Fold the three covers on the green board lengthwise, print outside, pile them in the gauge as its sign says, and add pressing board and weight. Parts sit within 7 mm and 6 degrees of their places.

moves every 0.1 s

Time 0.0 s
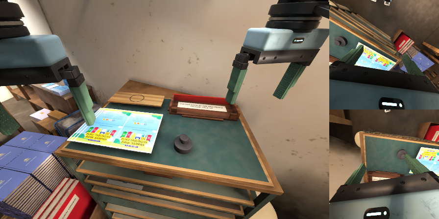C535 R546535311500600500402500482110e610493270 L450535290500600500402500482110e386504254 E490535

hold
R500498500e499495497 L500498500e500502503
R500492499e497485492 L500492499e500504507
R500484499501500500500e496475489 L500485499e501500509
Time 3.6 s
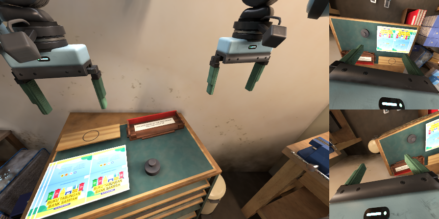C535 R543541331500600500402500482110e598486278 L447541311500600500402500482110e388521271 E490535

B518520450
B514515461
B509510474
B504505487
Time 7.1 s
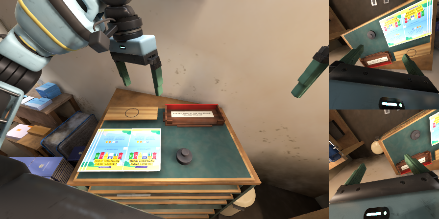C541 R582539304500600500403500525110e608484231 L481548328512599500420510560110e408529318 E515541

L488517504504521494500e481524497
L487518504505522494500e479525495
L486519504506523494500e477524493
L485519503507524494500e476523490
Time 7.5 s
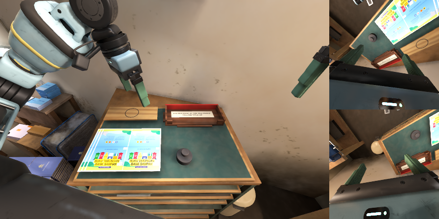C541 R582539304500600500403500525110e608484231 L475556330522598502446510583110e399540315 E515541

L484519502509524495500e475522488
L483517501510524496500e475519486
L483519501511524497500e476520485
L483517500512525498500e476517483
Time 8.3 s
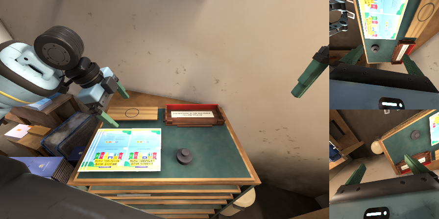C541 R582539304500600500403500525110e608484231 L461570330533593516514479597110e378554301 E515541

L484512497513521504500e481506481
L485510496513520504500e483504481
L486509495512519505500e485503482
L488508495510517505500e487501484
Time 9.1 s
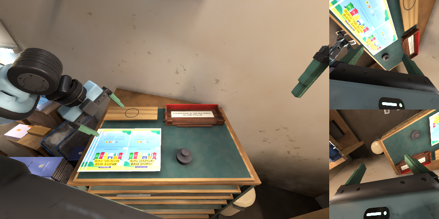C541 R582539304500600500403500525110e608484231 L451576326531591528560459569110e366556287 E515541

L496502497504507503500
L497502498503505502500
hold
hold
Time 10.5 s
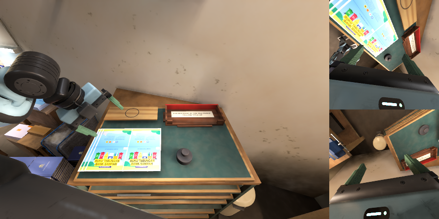C541 R600540297501600509403498524110e617489217 L450577326531590530565457563110e365555285 E515541

R540514477505496502500e521523464
R537519477506495502500e521528463
R532524478507493502500e521533465
R525529480507491503500e521539469
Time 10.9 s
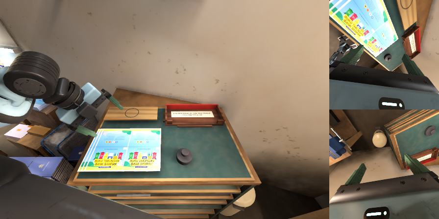C541 R616547287496598518401493515110e626501201 L450577326531590530565457563110e365555285 E515541

R516533484506489503500e520543474
R507537490507487503500e518547480
R498538496508484504500e515547486
R489537501508482504500e514550493
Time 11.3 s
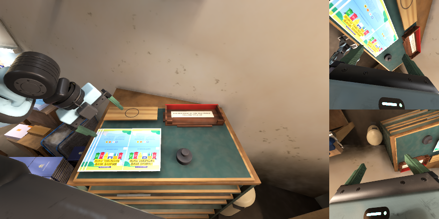C541 R619563282486595527401487495110e634521191 L450577326530591530565458563110e365555285 E515541

R481534506509481503500e512550500
R474531510509480502500e509546507
R468527514509479502500e507544511
R463523515510479501500e505541516
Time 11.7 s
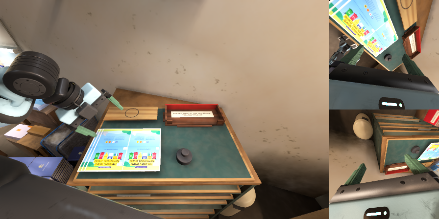C541 R609576286473590533408486463110e639541193 L450577325530591530565458563110e365555285 E515541

R462516516511480500500e503535518
R462512515510481500500e502530519
R464509513509482500500e500525521
R468506511508484499500e499520520
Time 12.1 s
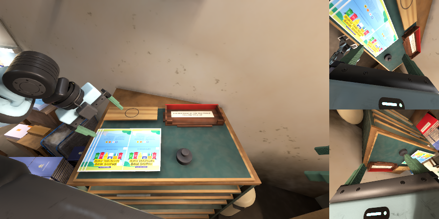C541 R592582292462585537423493437110e639555202 L450577326530591530565458563110e365555285 E515541

R473503509507487499500e499515517
R478502506505491500500e499511513
R485501504504494500500e499506508
R492500502502496500500
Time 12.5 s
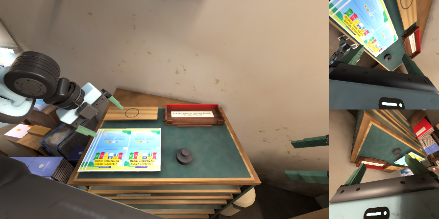C541 R583583295457582538433500426110e639560208 L450577326530591530565457563110e365555285 E515541

hold
hold
hold
R489507505500502500495
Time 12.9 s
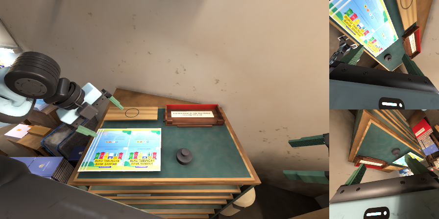C541 R582583296457582538434500425110e639561209 L450577326530591530565458563110e365555285 E515541

R476514510499503499487
R466520514499504499500
R462522517499505499492
R460523517499505499500
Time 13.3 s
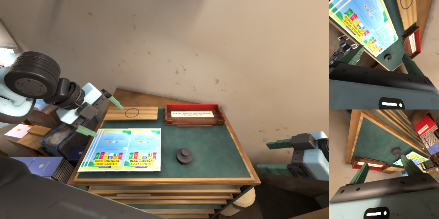C541 R569591301460583539430500428089e635571222 L450577326530591530565458563110e365555285 E515541

R459523517499504498492
R459524517499504498500
R459523517499505499493
R459523517499505499500
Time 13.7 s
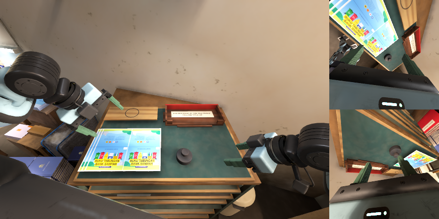C541 R552600308464584540426500433074e625583239 L450577326530591530565458563110e365555285 E515541

R460523516499505499492
R460524517499505499500
R460523517499505499493
R462522516499504499500
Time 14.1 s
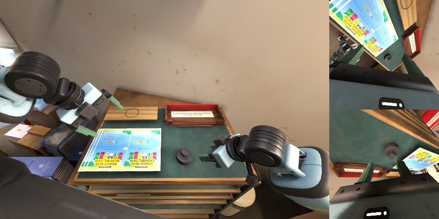C541 R534611316468585541421500439059e610593252 L450577326530591530565458563110e365555285 E515541

R465520514499504499497
R473515510499503499500
R482510507
R492505504500501500500
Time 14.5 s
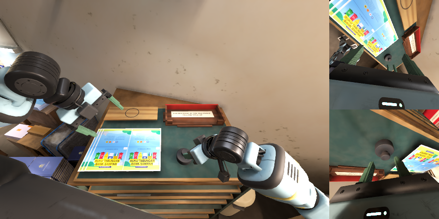C541 R522617320471587541418500442056e599597259 L450577326530591530565457563110e365555285 E515541

hold
hold
hold
hold
R496509504
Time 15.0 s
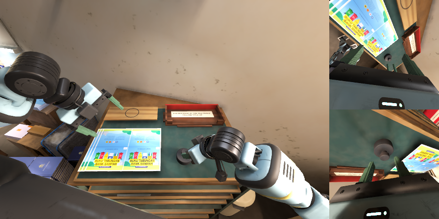C541 R522618321471586541418500443056e599597260 L450577326530591530565457563110e365555285 E515541

R493517508
R492521510500499500500
R493519510
R495517508
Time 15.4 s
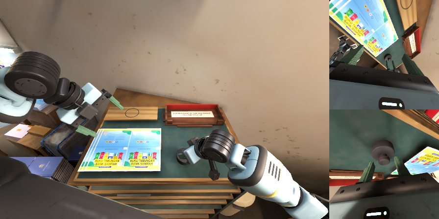C541 R519626324471586541418500442056e595600260 L450577326530591530565458563110e365555285 E515541

R496513506
R498507503
hold
R500500500
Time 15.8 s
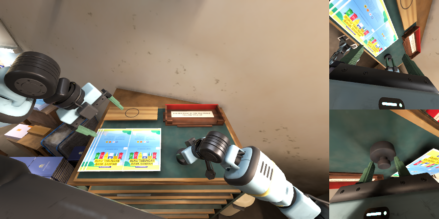C541 R517629326471586541418500442056e594601260 L450577326530591530565457563110e365555285 E515541

R500500500500500500460
R500500500500500500460
R500500500500500500460
R500500500500500500465
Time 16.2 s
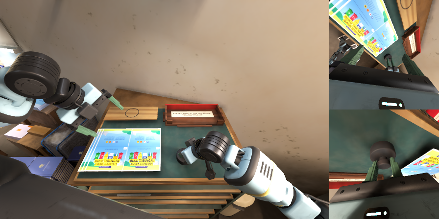C541 R517629326471586541418500442033e594601260 L450577326530591530565457563110e365555285 E515541

hold
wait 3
R501486504500502500500
R503473511500504500500
R507472529501509500500
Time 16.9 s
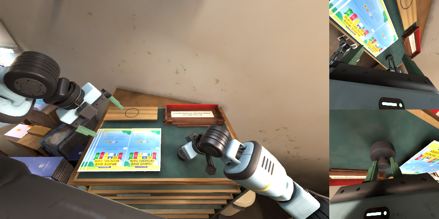C541 R518623329473587542416500446033e593599262 L450577326530590530565457563110e365555285 E515541

R512482542501514500500e488486521
R513492547500516500500e486488520
R512497544501515500500e484490517
R509506531501511500500e487496509
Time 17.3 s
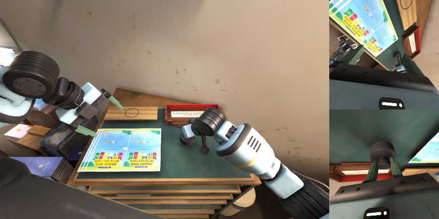C541 R524622348483587547406501465033e587594270 L450577326530590530565457563110e365555285 E515541

R505513517501507500500e492501502
R502516507e496505498
R500514502e498506497
R500508499e500504497
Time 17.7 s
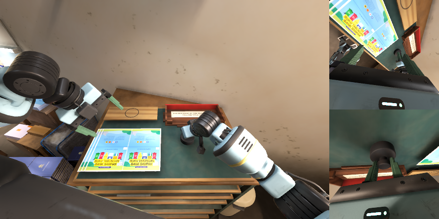C541 R524629351485587548405501469034e584595270 L450577326530591530565458563110e365555285 E515541

R500502499e501501499
Re501500499
hold
R500498499
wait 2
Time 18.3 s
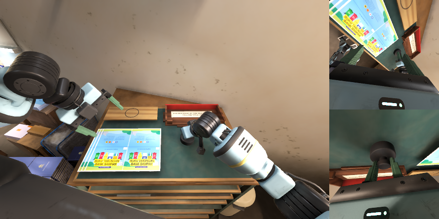C541 R524629351485587548405501469033e584596270 L450577326530591530565458563110e365555285 E515541

hold
R500497499
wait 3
R500497500500500500523 L499501501500500500474
R500500500 L493506508
R500500498 L486512516500500501460
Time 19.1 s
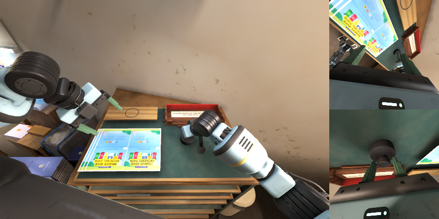C541 R524628352485586548405501469053e584595270 L449578327530590530565457563094e364555284 E515541

R502490491 L480518524500500501460
R504475484501500499496 L478520528500500500460
R501475479505498494500 L478519528500500500460
R496482477508495489493 L480517525500500500460
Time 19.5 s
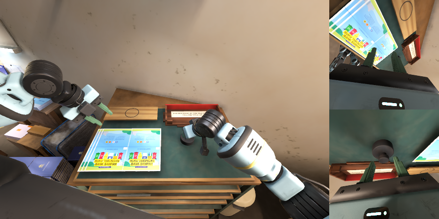C541 R525621346488586550405505468052e588595269 L440586338530591529565458563036e361554279 E515541

R493488479510494487500 L484513519500500500464
R492491481511494486496 L489509513
R491493481511493486500 L495504506
R491493481511493486497 L499501502501499501500
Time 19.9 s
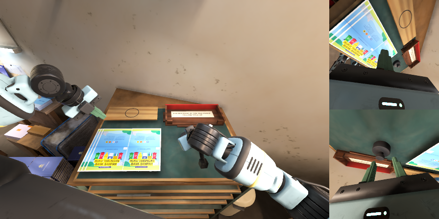C541 R522616337498578563412529462045e589595268 L435591344530591529565458564000e361554278 E515541

R492493482511494486500
R491492482511494486496 L501499499500500500500
R490491482511493486500 L500499500
R490492481511493486496e495495507
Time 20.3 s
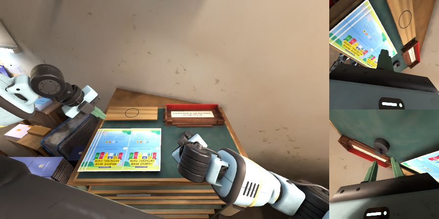C541 R518613329507565575424553461038e587594269 L435590344530591530565458564000e361555278 E515541

R490493481511494486500e494495507 L500500500
R490493481511494486497e491496507
R489494481511493486500
R488496482511493486496
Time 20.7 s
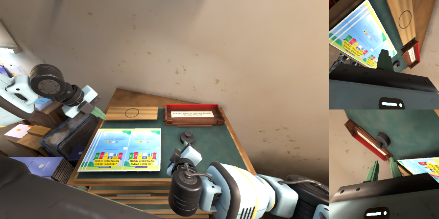C541 R514610320511550586441573465031e584592272 L435590344530591530565458564000e361555278 E515541

R487498483511494486500
R487501483511494486497
R486504483511494486500
R485506483511494486497e484510498
